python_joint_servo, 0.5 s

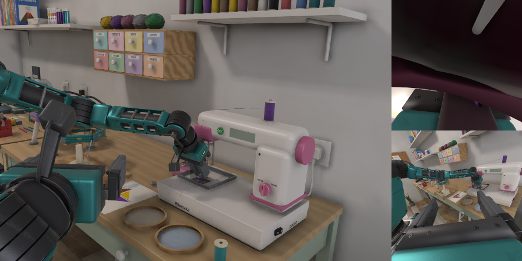R joints 24 20 0 107 -73 88 -48, 413 -98 305, -3 100 -7, 100 3 -2, 94. L joints 53 43 -52 69 -151 78 -111, 603 446 89, 35 45 -82, 76 -65 -3, 19. Torso joints 178. Camera 556 -526 470, 2 97 -25, 100 -1 4
right.servo_j([0.423, 0.348, -0.001, 1.873, -1.268, 1.540, -0.843])
right.gripper.move(0.094)
left.servo_j([0.930, 0.755, -0.909, 1.210, -2.634, 1.369, -1.932])
left.gripper.move(0.019)
torso.move(0.178)

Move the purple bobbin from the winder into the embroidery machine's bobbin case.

left.servo_j([0.916, 0.734, -0.922, 1.156, -2.646, 1.315, -1.929])
left.gripper.move(0.014)
